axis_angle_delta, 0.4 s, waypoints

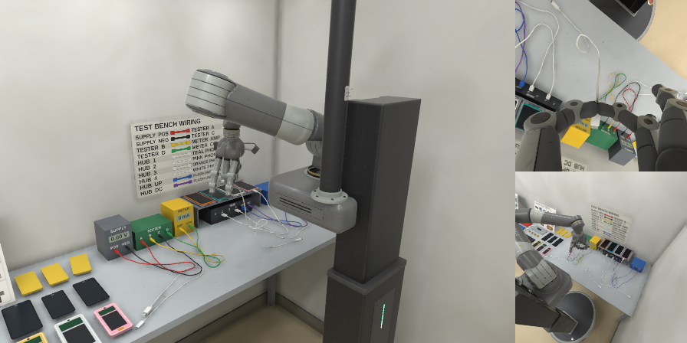R 440 78 284, 2 3 -100, -51 86 2, 0, tips 0 -17 158, 30 95 176, 0 2 160, -30 95 176. Base. Camera -559 854 721, 71 -64 -30, -67 -74 1

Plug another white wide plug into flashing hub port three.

position: 6.8 -6.0 -13.9; rotation: 0.02 -0.14 -0.99 12.6; thumb: 0.0 0.8 -0.5; index: 0.0 0.1 0.0; middle: 0.0 -1.3 -0.9
base: 0.0 0.0 0.0
